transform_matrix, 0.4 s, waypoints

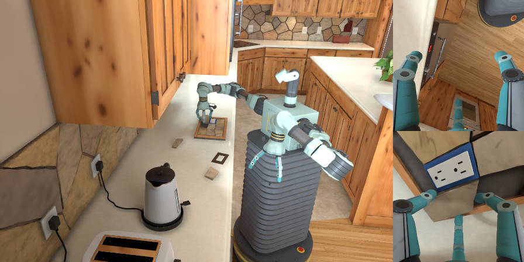R 302 -554 36, -8 -8 -99, 99 14 -9, 66, tips 0 -55 146, 36 22 146, -22 13 146. L 363 319 148, 17 5 -98, -89 -42 -18, 142, tips 0 82 147, 71 -41 147, -71 -41 147. Base. Camera 1100 1232 891, -34 -83 -44, -92 38 1
right matrix: -0.151 0.985 -0.080 0.302 0.986 0.145 -0.080 -0.554 -0.068 -0.091 -0.994 0.036; gripper: 0.066; thumb: 0.000 -0.055 0.146; index: 0.036 0.022 0.146; middle: -0.022 0.013 0.146
left matrix: 0.426 -0.888 0.174 0.363 -0.904 -0.423 0.053 0.319 0.027 -0.180 -0.983 0.148; gripper: 0.142; thumb: 0.000 0.082 0.147; index: 0.071 -0.041 0.147; middle: -0.071 -0.041 0.147
base: 0.000 0.000 0.000

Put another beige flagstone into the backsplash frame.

right matrix: -0.151 0.985 -0.081 0.301 0.986 0.144 -0.080 -0.554 -0.067 -0.092 -0.993 0.032; gripper: 0.051; thumb: -0.001 -0.045 0.146; index: 0.032 0.018 0.145; middle: -0.017 0.005 0.143
left matrix: 0.426 -0.888 0.174 0.363 -0.904 -0.424 0.051 0.319 0.028 -0.179 -0.983 0.148
